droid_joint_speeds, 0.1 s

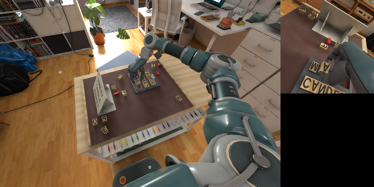R joints 74 48 -78 75 118 -81 -63, 538 -173 68, -21 1 -98, 1 100 1, 14, tips 15 26 124, 15 66 125, 7 45 62, -10 43 56, -22 42 51. Torso joints 578. Base. Camera 122 -30 550, 54 -21 -81, -36 -93 0

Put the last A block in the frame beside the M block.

[0.00, 0.00, 0.00, 0.00, 0.00, 0.00, 0.00, 1.00, 0.000, 0.000, 0.000, 0.000, 0.000, 0.000, 0.000, 0.000, 0.000, 0.000, 0.000, 0.000, 0.000, 0.000, 0.000, 0.000, 0.000, 0.000, 0.00]
